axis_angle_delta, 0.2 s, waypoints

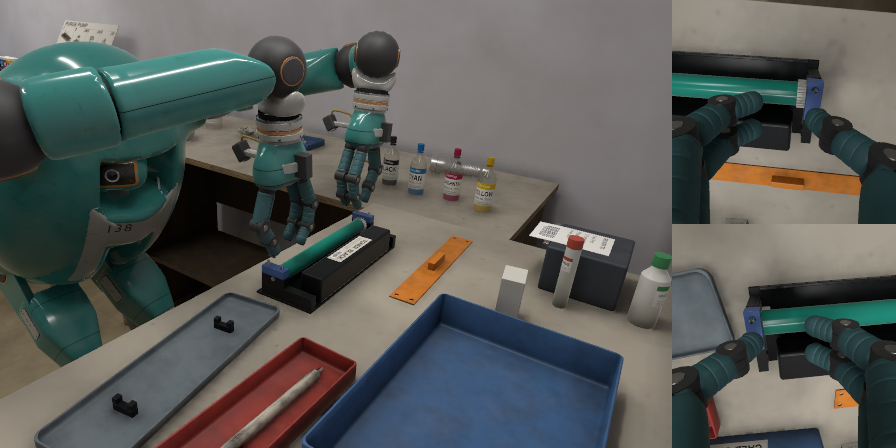R 527 -55 84, 1 8 -100, 1 100 8, 30, tips 0 -24 146, 12 23 147, -12 23 147. L 530 154 91, -1 -9 -100, 1 100 -9, 31, tips 0 24 146, 12 -23 147, -12 -24 147. Camera 910 -567 379, -47 79 -39, 85 52 5

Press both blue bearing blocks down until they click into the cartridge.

right position: 0.0 0.1 -2.0; rotation: 0.30 -0.69 0.66 0.8; gripper: 3.1; thumb: 0.0 -0.1 0.0; index: 0.0 0.0 0.0; middle: 0.0 0.0 0.0
left position: 0.0 0.0 -0.1; rotation: 0.26 -0.96 0.11 0.8; gripper: 3.1; thumb: 0.0 0.0 0.1; index: 0.0 0.0 0.0; middle: 0.0 0.0 0.0
